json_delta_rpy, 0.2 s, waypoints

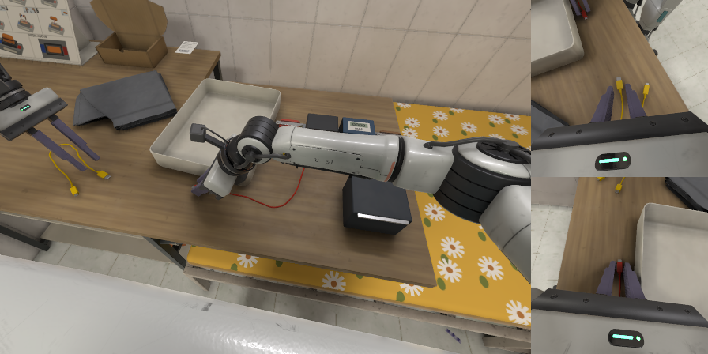R 416 232 17, 5 61 -79, 100 -9 0, 21. L 416 526 47, -15 -49 -86, -96 29 0, 28. Base. Head 11 54. Camera 141 14 492, 57 11 -81, 19 -98 0

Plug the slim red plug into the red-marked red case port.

{"right": {"position": {"x": 0.1, "y": -0.1, "z": 0.2}, "rotation": {"roll": 0.0, "pitch": 0.0, "yaw": -0.1}, "grip": 0.00}, "left": {"position": {"x": 0.3, "y": 0.1, "z": 0.0}}, "base": {"forward": 0.2, "left": 0.0, "turn_left": 0.0}}
